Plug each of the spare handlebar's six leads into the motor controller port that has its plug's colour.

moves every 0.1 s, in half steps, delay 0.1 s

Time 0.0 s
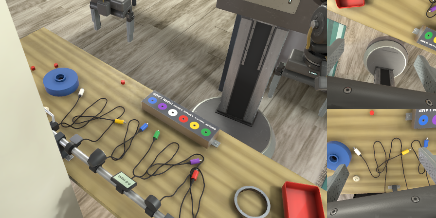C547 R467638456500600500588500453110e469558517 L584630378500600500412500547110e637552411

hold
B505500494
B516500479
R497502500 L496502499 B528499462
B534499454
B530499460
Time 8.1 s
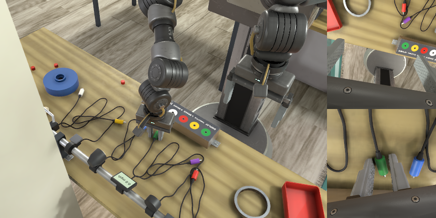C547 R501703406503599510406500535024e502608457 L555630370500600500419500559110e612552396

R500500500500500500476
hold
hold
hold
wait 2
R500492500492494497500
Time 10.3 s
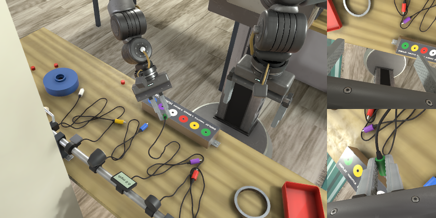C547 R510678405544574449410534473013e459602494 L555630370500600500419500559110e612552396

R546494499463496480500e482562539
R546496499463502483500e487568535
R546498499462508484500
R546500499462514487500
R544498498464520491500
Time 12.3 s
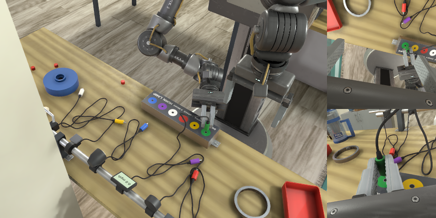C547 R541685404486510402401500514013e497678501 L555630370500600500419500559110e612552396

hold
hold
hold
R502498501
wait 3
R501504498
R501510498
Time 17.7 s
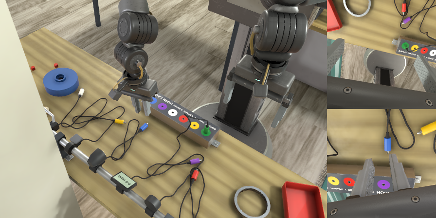C547 R491684414514599498413513547024e477588475 L555630370500600500419500559110e612552396

R500544500524522508500
R502532501520518507500
R502516501511510505500
hold
R499500502
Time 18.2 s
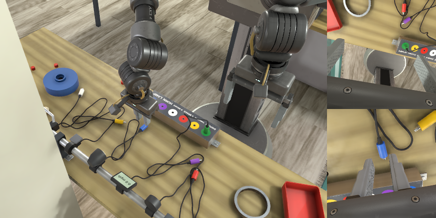C547 R491693414510599513421500561024e490598463 L555630370500600500419500559110e612552396

hold
hold
hold
R500516500
R500532500
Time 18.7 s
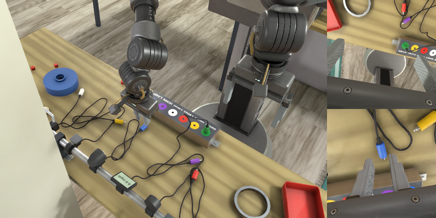C547 R491693414509599513421500561024e490598463 L555630370500600500419500559110e612552396

R500542500
R498538499
R499530502
R500520500
hold
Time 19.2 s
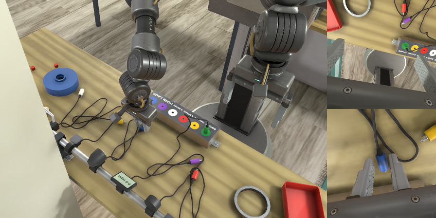C547 R491702414510599513421500561024e491604462 L555630370500600500419500559110e612552396

hold
hold
R500500500500500500476
hold
hold
hold
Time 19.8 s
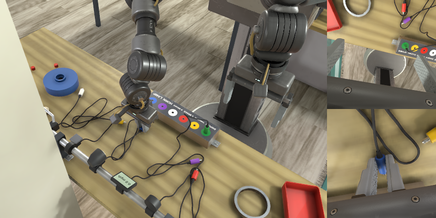C547 R491703414509599513421500561014e491605462 L555630370500600500419500559110e612552396

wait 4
R499500502
hold
hold
hold
R500494500491494498500
R500484500485486497500e452484529
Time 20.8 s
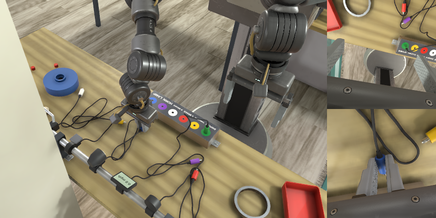C547 R491703414510599512421500561014e491605462 L555630370500600500419500559110e612552396

R498472499478480496500
R499464502474478495500
R500454500469476495500
R503450500468476494500
R503450500468478494500
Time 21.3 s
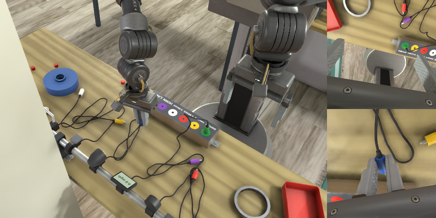C547 R490694414512599492411515543014e476598474 L555630370500600500419500559110e612552396

R502450504468478494500
R504450508468480494500
R507454515466482492500
R511458523465482494500
R514466532465484494500
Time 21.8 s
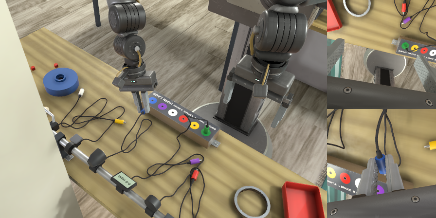C547 R492681417522591464406530518014e459593496 L555630370500600500419500559110e612552396

R517474537463486493500
R518484543462490494500e455530598
R519492546462492494500e463538594
R520498547462494494500
R520498544461498496500
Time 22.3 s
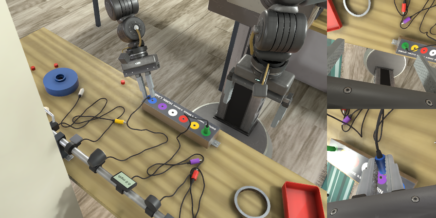C547 R496677427529575441407536500014e450598516 L555630370500600500419500559110e612552396

R520500544458500499500
R520498544459504502500
R518500546460508503500
R520502547464514506500
R520506544466516510500
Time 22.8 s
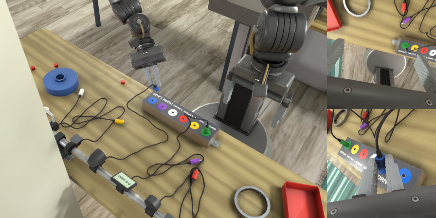C547 R501677438526551418406533491014e446615539 L555630370500600500419500559110e612552396

R517516537468518514500
R512526528471522516500
R496530505473524520500e536614504
R485532484475524521500e540608482
R478526472478526523500e544600470
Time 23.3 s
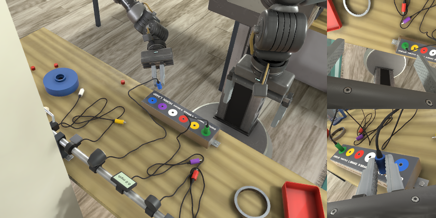C547 R503682445504530405402518501014e452640550 L555630371500600500419500559110e612552396

R478516469481526526500
R482508474485522524500
R489506482489518519500
R495502489495510511500
R499500494
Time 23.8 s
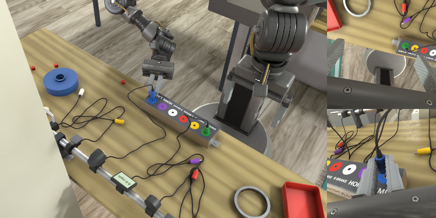C547 R498685439482517403402501518014e462660544 L555630370500600500419500559110e612552396

hold
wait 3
R501498498
R502498497
hold
hold
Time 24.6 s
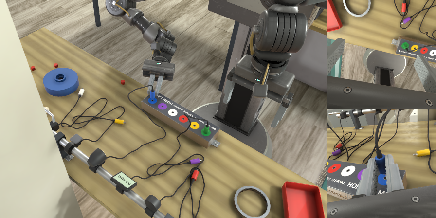C547 R498685438481516403402500519014e463661543 L555630370500600500419500559110e612552396

hold
R500504503
R500508503
R500512503
R500512500
R500514500
